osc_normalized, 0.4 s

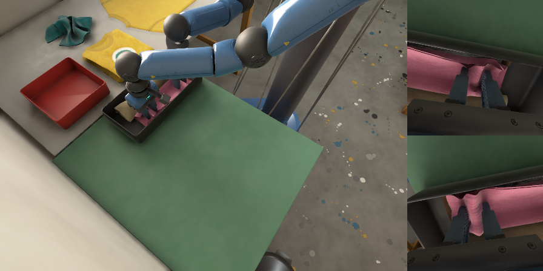R 420 -112 829, 5 2 -100, 93 37 5, 26. L 570 -53 826, -5 -2 -100, 93 37 -5, 25. Base. Camera 652 426 1503, -25 -40 -88, -85 52 1

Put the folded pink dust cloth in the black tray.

[-0.031, -0.011, -0.004, 0.000, -0.009, 0.000, 0.24, 0.025, 0.012, 0.000, 0.000, 0.000, 0.000, 0.25, 0.000, 0.000, 0.000]
